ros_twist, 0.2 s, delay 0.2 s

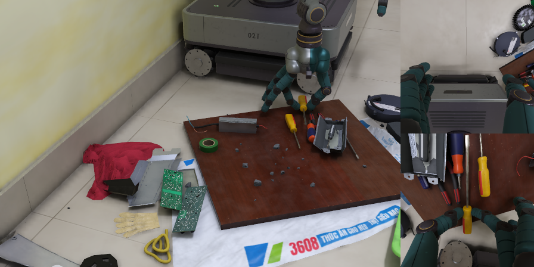R 252 -453 63, -1 5 -100, -96 -26 0, 20, tips 0 -25 232, 37 137 227, 0 23 234, -37 137 227. L 449 -46 338, 0 0 -100, 0 -100 0, 202, tips 0 120 232, 37 -117 234, 0 -117 234, -37 -117 234. Camera 572 -2116 963, -34 78 -52, 92 38 -3

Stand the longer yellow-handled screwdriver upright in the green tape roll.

right_twist: {linear: {x: 0.006, y: -0.010, z: 0.036}, angular: {x: 0.29, y: 0.07, z: 0.03}}
right_gripper: {position: 0.005}
right_thumb: {thumb_x: 0.000, thumb_y: 0.000, thumb_z: 0.000}
right_index: {index_x: 0.000, index_y: -0.014, index_z: 0.002}
right_middle: {middle_x: 0.000, middle_y: 0.000, middle_z: 0.000}
right_ring: {ring_x: 0.000, ring_y: -0.005, ring_z: 0.002}
left_twist: {linear: {x: 0.000, y: -0.001, z: 0.000}, angular: {x: 0.00, y: 0.00, z: 0.00}}
left_gripper: {position: 0.202}
left_thumb: {thumb_x: 0.000, thumb_y: 0.000, thumb_z: 0.000}
left_index: {index_x: 0.000, index_y: 0.000, index_z: 0.000}
left_middle: {middle_x: 0.000, middle_y: 0.000, middle_z: 0.000}
left_ring: {ring_x: 0.000, ring_y: 0.000, ring_z: 0.000}
